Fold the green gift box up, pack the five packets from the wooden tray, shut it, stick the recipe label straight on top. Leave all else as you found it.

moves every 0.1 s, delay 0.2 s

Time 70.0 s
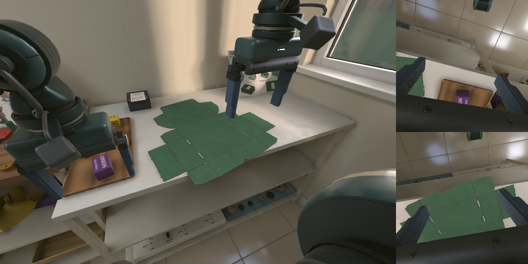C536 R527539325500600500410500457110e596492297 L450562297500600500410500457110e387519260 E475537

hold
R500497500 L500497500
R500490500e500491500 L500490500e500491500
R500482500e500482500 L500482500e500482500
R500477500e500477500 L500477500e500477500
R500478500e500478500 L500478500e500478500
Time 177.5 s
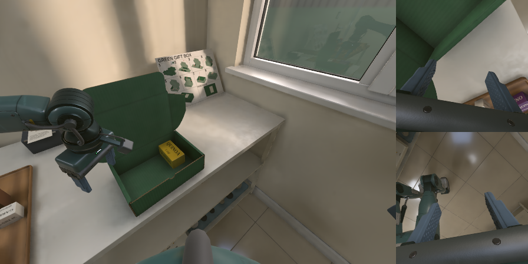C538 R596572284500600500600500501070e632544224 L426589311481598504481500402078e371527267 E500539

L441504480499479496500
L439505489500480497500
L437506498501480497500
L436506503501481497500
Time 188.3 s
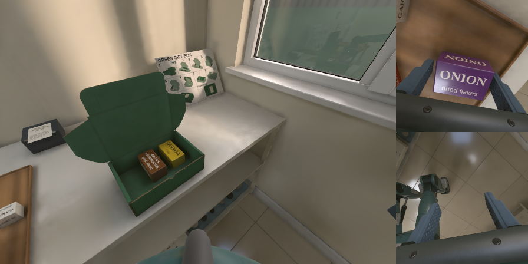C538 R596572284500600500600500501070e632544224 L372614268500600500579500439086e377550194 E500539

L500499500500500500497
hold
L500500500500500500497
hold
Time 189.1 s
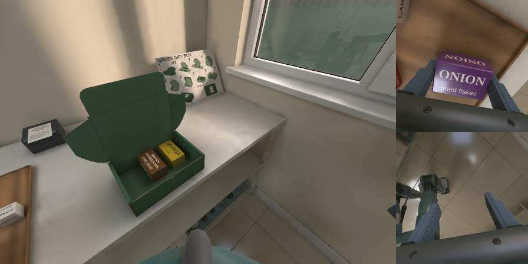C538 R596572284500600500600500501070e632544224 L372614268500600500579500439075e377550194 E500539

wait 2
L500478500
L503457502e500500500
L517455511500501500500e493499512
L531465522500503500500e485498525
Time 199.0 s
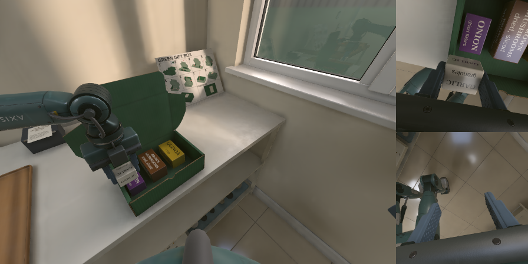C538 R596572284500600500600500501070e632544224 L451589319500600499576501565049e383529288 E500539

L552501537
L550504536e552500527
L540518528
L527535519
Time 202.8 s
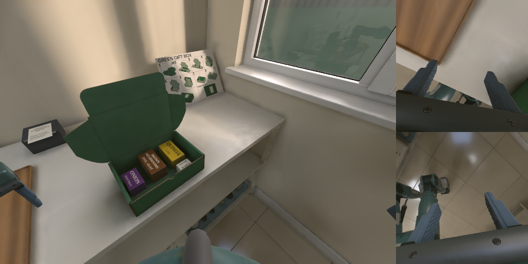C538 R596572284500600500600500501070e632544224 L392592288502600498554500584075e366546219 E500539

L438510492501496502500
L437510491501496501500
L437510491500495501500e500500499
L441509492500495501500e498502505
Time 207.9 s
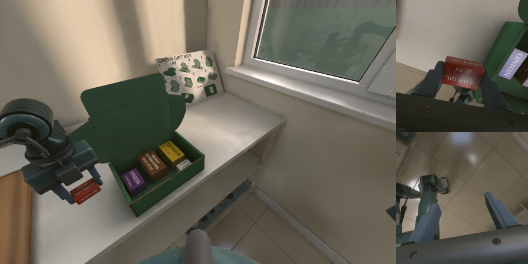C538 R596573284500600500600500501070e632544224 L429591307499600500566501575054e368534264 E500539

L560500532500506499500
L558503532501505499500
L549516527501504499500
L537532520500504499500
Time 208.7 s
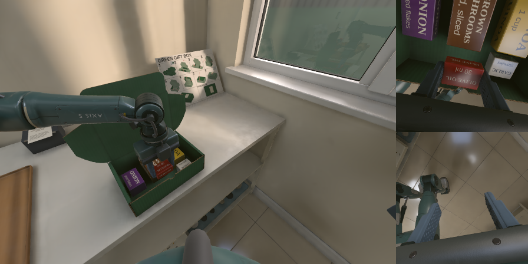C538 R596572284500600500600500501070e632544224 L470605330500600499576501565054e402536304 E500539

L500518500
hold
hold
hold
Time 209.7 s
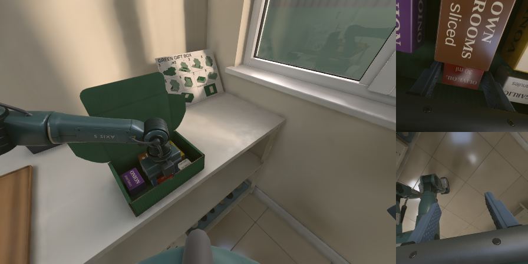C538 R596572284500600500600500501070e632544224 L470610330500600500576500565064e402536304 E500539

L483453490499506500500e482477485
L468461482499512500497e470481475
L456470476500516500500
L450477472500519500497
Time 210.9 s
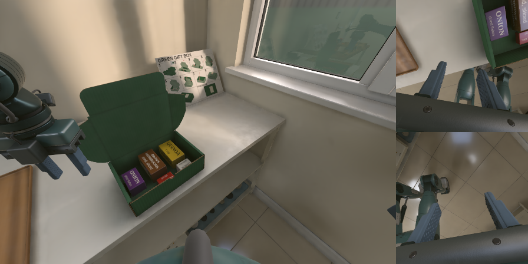C538 R596572284500600500600500501070e632544224 L424571304501600501599499512049e367532258 E500539

L499500501499501501500
L500501501
hold
L500500500500500500497
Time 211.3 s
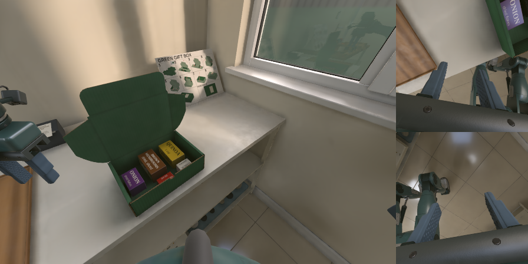C538 R596572284500600500600500501070e632544224 L417568299500600500600500502046e364534249 E500539

L500500500500500500497 B500497505
B500492514
B501486525
B501481535
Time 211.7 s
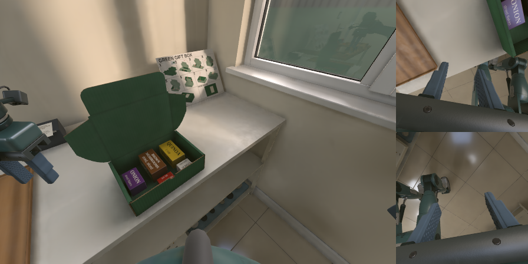C538 R596572284500600500600500501070e632544223 L417568299500600500600500501043e364534250 E500539

B502477545
B502473552
B502469558
B502466563
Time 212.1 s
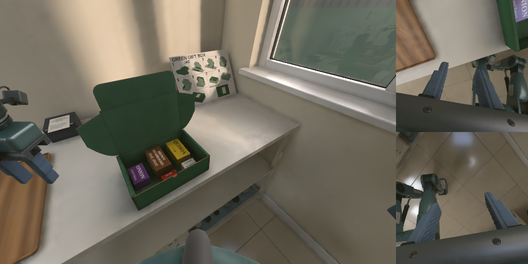C538 R596572284500600500600500501070e630544221 L417568299500600500600500501043e364534252 E500539

B503465568
B504464570
B504463570
B503463569
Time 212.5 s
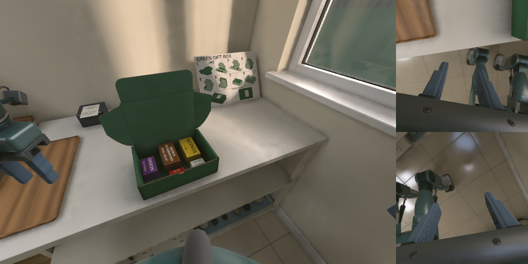C538 R596572284500600500600500501070e630544221 L417568299500600500600500501043e363534253 E500539

B503465567
B503468563
B503471557
B502474549
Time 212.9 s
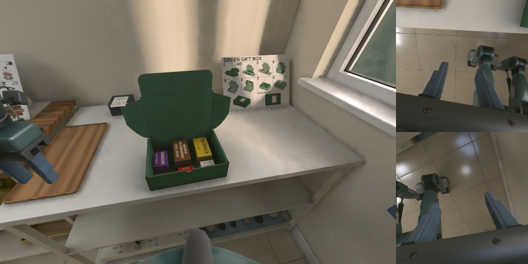C538 R596572284500600500600500501070e630544221 L416568299500600500600500501043e363534253 E500539

B501478541
B501483532
B501488523
B500494512
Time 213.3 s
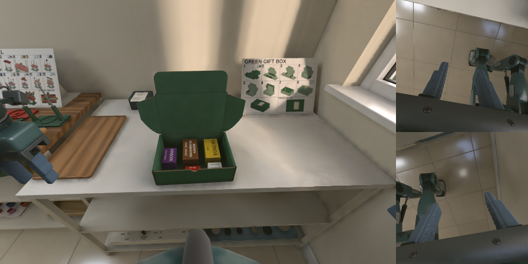C538 R596572284500600500600500501070e631544223 L416568299500600500600500501043e364534251 E500539

hold
hold
hold
hold
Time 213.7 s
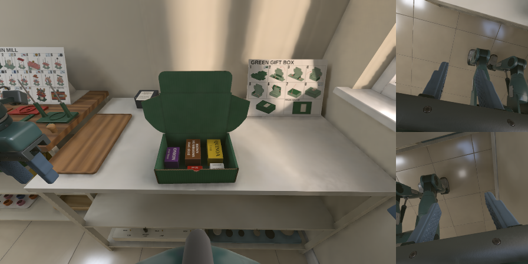C538 R596572284500600500600500501070e632544224 L417568299500600500600500501043e365534250 E500539

hold
hold
R487492521500505506474 L505498515502509498497
R474485541501510513500 L511497530504517497500
R468482551501512516500 L513497538504520496500
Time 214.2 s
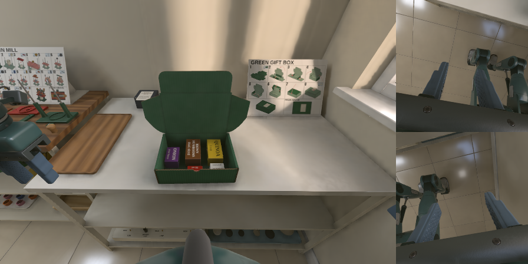C538 R595572285499600500600501500070e632544224 L417568300500600500600500500043e365534250 E500539

R469481550501512516500 L513496536505521495500
R468480550501513515500 L513495535506521495500
R468480551501513515500 L513496535505520496500
R469480552501512516500 L513496536505521496500
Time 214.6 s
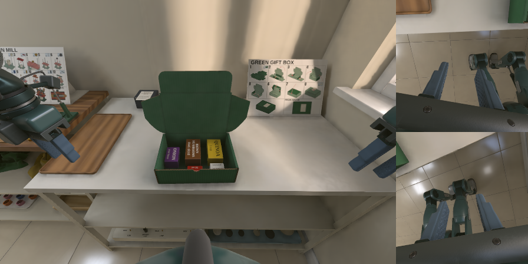C538 R580563308474597503595526481044e632537248 L423566317508599507594494466040e368531262 E500539

R469480551502512516500e491489534 L513496536505521496500e510495522
R469480550502513516500e489489532 L513495535505520496500e511494522
R470479551502513516500e488491532 L513495535505520495500e512495521
R470480551500513516500e485493534 L513496535505521495500
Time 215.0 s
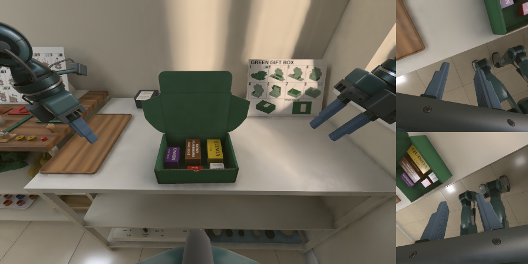C538 R568555327456590510583544467044e629533260 L427565330515598509581493442040e371530269 E500539

R469480550498514516500e483493534 L513496534505521496500
R467481549492517516500 L513496534505521496500
R466482546484520516500 L514496534505521496500
R467485540477520515500 L513496535505521496500
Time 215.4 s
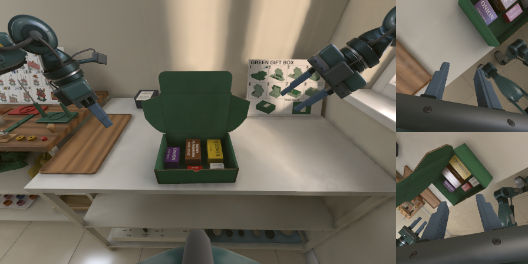C538 R555546348439578517563560450044e623530275 L433563345525596509559493420040e377528279 E500539

R469487533473520514500 L513495534505520495500
R472489527471519514500 L513496534505520495500
R473490524471518513500 L513495534506521496500
R474490523470518512500 L513495534506521496500
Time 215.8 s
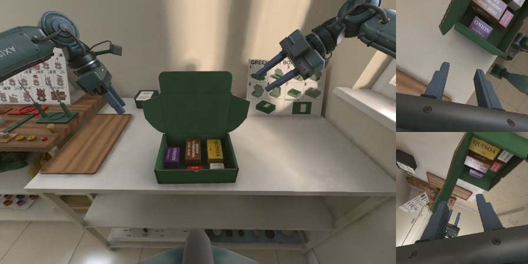C538 R540540365426567509528541413044e607526294 L439561362535594507529496404040e388528293 E500539

R475491521471517511500 L512496531505519496500
R484495513482511508500 L507498520503512497500
R495498505494504503500
L500499500
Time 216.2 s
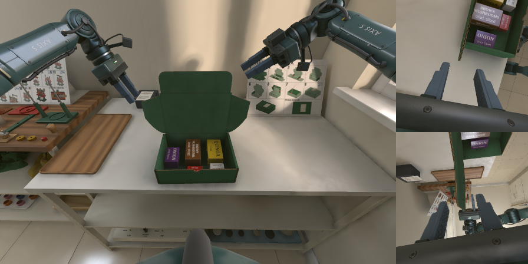C538 R530536373418558501503507400044e595525303 L443559374541591502503501400040e402528303 E500539

R500499499
R498502500 L501502501
R490508501 L506515500
R480514501 L512528499
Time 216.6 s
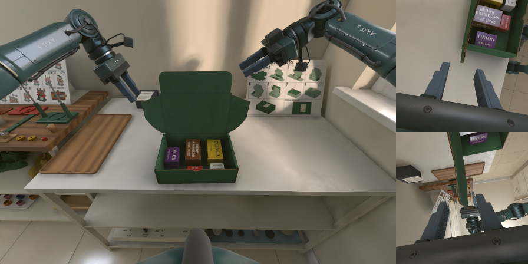C538 R530536374418557502502507400044e595525303 L443559374541591503502502400040e402528303 E500539

R475518501 L514535499
R476517500 L515533500
R486510500 L510521500
R495503500
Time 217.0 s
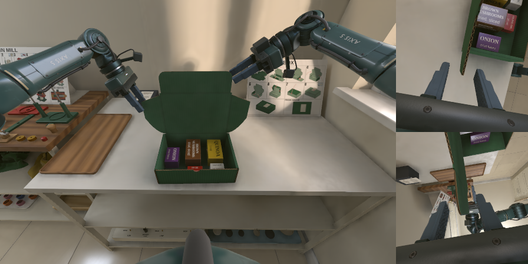C538 R522542374418557502502507400044e593527304 L448571374541591503503502400040e401533303 E500539

hold
R500500500500500500460 L500500499500500500460
R500500500500500500460 L500500500
R500500500500500500460
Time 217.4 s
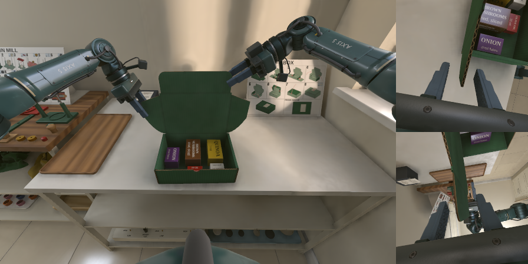C538 R519544374418557502502507400044e592528305 L450574374541591503503502400040e401535303 E500539

R501500500500500500468
hold
hold
hold
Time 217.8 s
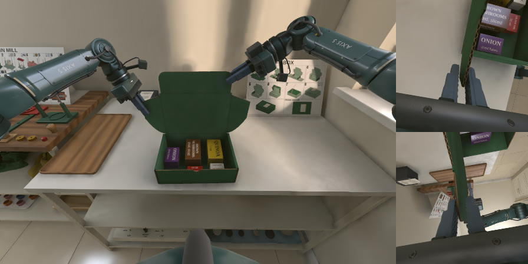C538 R519544374418557502502507400006e592528305 L450574374541591503503502400004e401535303 E500539

hold
hold
hold
R500502495516500500500
R500504490532500501500
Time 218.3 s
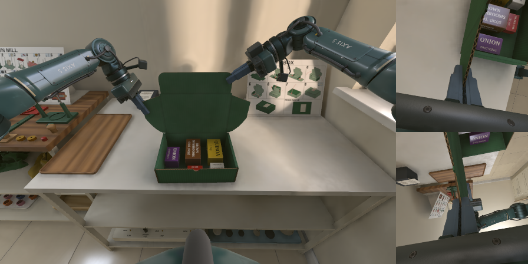C538 R519544374418557501503506400002e592528305 L450574374541591503503502400002e401535303 E500539

R501506486539500501500e545511468
R501509488540500500500
R500511489540500500500
R500513490539500500500
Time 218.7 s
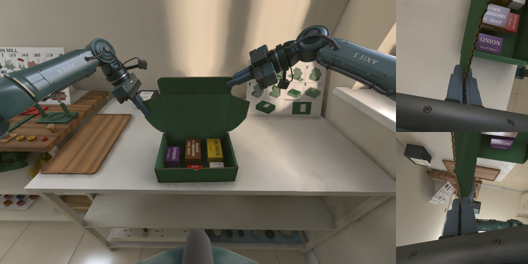C538 R519545369417550525502548412002e605531297 L450574374541591504503503400002e401535303 E500539

R500514492539500500500
R500515493538500500500
R500515495533500500500 L501500499500501500500
R499513497528499499500
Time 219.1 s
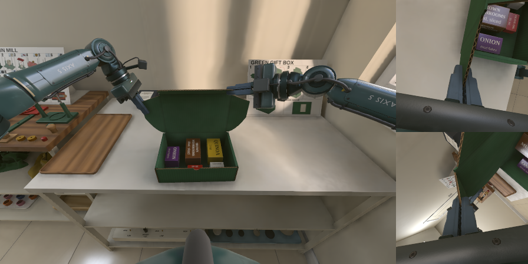C538 R520550365417523551500591459002e618543284 L450574374541591503503502400002e401535303 E500539

R498513499526499499500
R497513500525500500500
R497512500524500500500
R496512500524500499500
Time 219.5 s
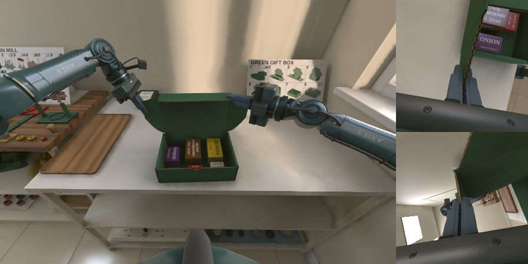C538 R520553364416503555499600494002e618557280 L450574374541591503502503400002e401535303 E500539

R495513502528499499500
R495515503533499500500
R496516505536500501500
R495516506537500501500
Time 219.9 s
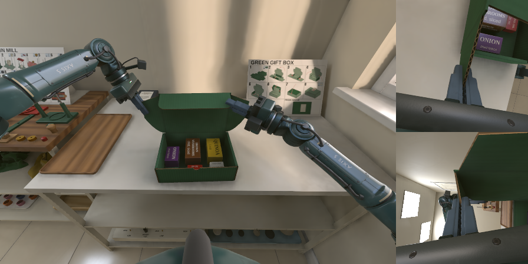C538 R520558365417477550499592540002e600592274 L449574374541591503503503400002e400535303 E500539

R495512505527500500500
R495507502512501500500
hold
hold
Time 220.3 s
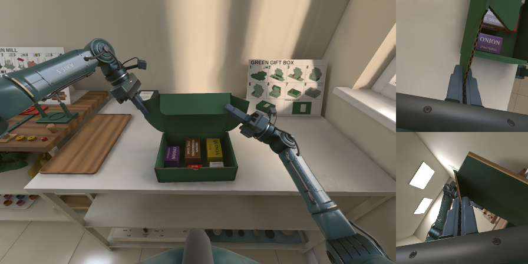C538 R521562367417459538498571571002e582603275 L450574374541591504502503400002e400535303 E500539

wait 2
R496500498489500499500
R496496496476500499500
R497492494468500499500
R497491495466499499500
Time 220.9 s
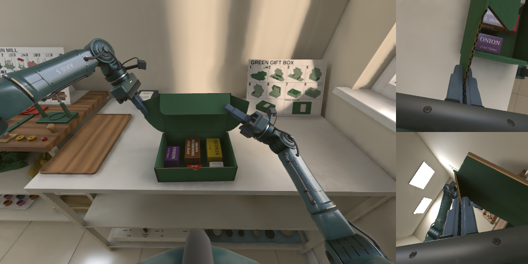C538 R521561367417461541498574568002e583603274 L449574374541591504503503400002e400535303 E500539

R497490496467499499500
R498491497469499498500
R499491498471499499500
R499491500471499499500e521437514
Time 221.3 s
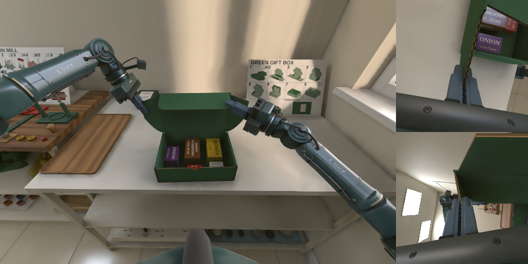C538 R520556364418487555499598521002e612576277 L449574374541591503503502400002e400535303 E500539

R499491501471499499500e510449512
R499490502469499500500e503456512
R499490503468500500500
R499493502478500500500
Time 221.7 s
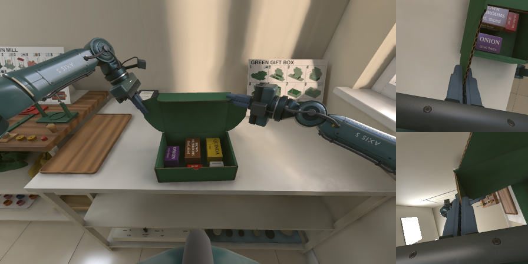C538 R520552364417512555500598480002e618552282 L449574374541591503503502400002e401535303 E500539

R498498500491500500524
hold
hold
hold
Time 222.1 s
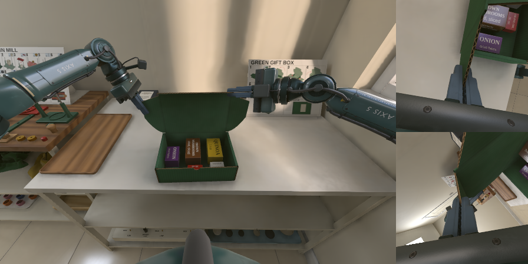C538 R520549365417526550501589455005e617546284 L450574374541591503502502400002e401535303 E500539

hold
hold
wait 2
R518495492503496497514
R534491485508491493500
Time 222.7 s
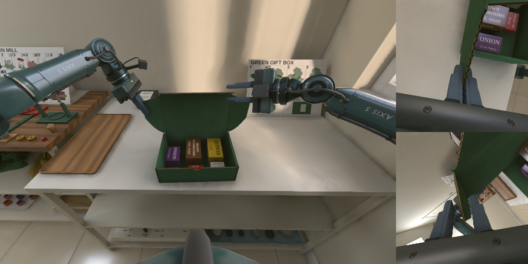C538 R519550364417526550501589455026e617546284 L450574374541591503502502400002e401535303 E500539

R532493490515485487500
R519498500520480482500
R511501506522477480500
R510502508523477480500
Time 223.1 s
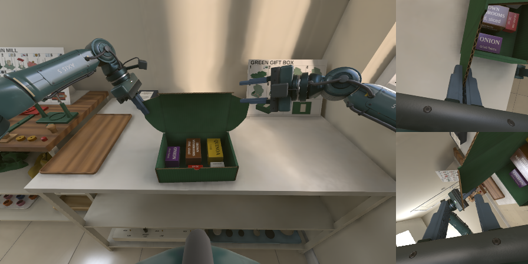C538 R530547361415529543515593467040e621548279 L450574374541591503502502400002e401535303 E500539

R510502509523478480500
R510503509523478480500
R511503509523477480500
R511504509523477480500
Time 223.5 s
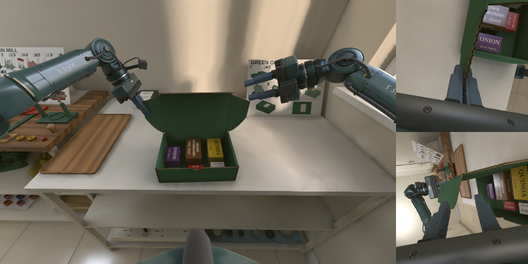C538 R535548365414545525549586515040e614548289 L450574374541591503502502400002e401535303 E500539

R510504509522477480500
R510505509521476480500
R509506509520474481500
R509508508519473482500
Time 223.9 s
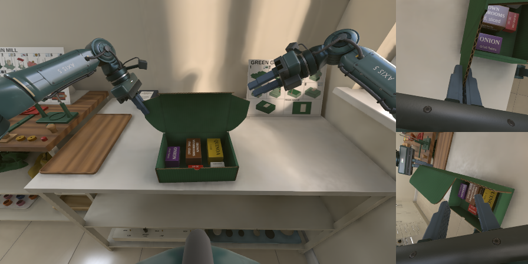C538 R539549368421560516558562553040e608544295 L450574374541591503502502400002e401535303 E500539

R508510508517472482500
R507511508516471482500
R505513508515470482500
R504516507514471482500
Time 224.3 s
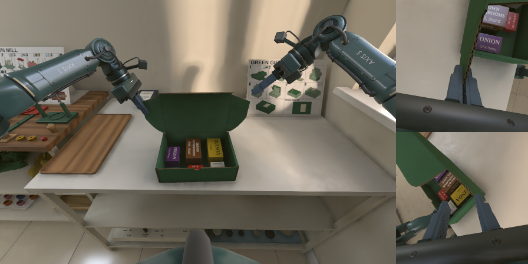C538 R543553372436576507542527587040e599539302 L450574374541591503502502400002e401535303 E500539

R499523506511476485500
R493531504508482489500
R488537502504490494500
R486535500502496498460
